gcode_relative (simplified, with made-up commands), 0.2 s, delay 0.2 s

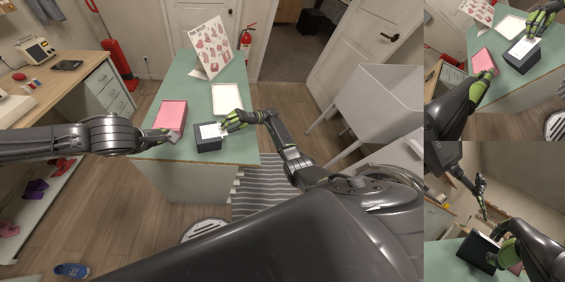R 469 -222 922, 7 85 -52, 5 52 85, 30, tips 15 24 124, 24 69 126, 6 70 125, -10 41 66, -21 39 59. L 376 56 992, -12 3 -99, -95 29 12, 30, tips 55 -104 74, 27 -144 97, 4 -154 101, -18 -145 97, -40 -123 85. Base. Head -19 54. Camera 93 -25 1404, 56 -19 -81, -32 -95 0

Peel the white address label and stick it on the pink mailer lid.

T1 G91 G1 X0.3 Y2.8 Z-0.4 A0.0 B0.0 C0.0 S30.4
T2 G91 G1 X0.0 Y0.0 Z0.0 A0.0 B0.0 C0.0 S30.3
